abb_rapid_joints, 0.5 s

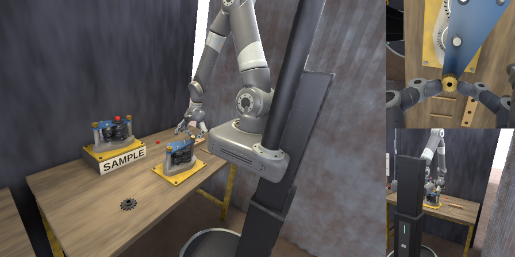R joints 15 20 4 140 -9 23 -21, 393 -67 172, 0 0 -100, 99 12 0, 21, tips 0 -25 158, 30 101 174, 0 20 160, -30 106 171. Torso joints 871. Base. Camera -159 665 589, 56 -74 -37, -77 -63 9
MoveAbsJ [15.1,20.4,3.7,139.9,-9.3,23.1,-20.8], vmax, fine, tool0;
g_MoveTo 21.4;
Set_thumb [0.0,-24.8,158.4];
Set_index [30.3,100.5,173.8];
Set_middle [0.0,19.8,160.3];
Set_ring [-30.3,105.7,171.1];
Set_torso [871.2];
Set_base [0.0,0.0,0.0];

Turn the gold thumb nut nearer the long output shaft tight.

MoveAbsJ [0.2,20.8,-12.2,140.0,6.6,23.3,26.0], vmax, fine, tool0;
g_MoveTo 6.7;
Set_thumb [0.0,-19.4,155.3];
Set_index [30.3,94.2,176.3];
Set_middle [0.0,11.8,156.8];
Set_ring [-30.3,96.8,175.7];
